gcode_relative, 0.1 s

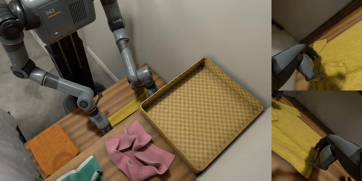R 459 -100 836, 6 0 -100, 100 6 6, 37, tips 17 20 123, 26 74 124, 6 74 125, -15 74 121. L 526 203 852, -1 0 -100, -100 -10 1, 58, tips 17 -9 123, 27 -83 125, 6 -83 124, -16 -86 121. Base. Camera 875 -259 2010, -37 33 -87, 64 77 2

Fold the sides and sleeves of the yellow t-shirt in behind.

T1 G91 G1 X10.2 Y0.2 Z3.8 A0.2 B0.4 C-0.4 S28.5
T1 M100 (thumb) 1.3 6.5 -1.0
T1 M100 (index) -0.1 -2.9 0.0
T1 M100 (middle) 0.0 -3.2 0.0
T2 G91 G1 X9.4 Y-8.7 Z-0.2 A-0.4 B0.0 C-1.4 S50.3
T2 M100 (thumb) 0.0 -2.6 0.1
T2 M100 (index) -0.3 2.8 -0.1
T2 M100 (middle) 0.0 2.8 0.1
T2 M100 (ring) 0.1 2.1 0.0
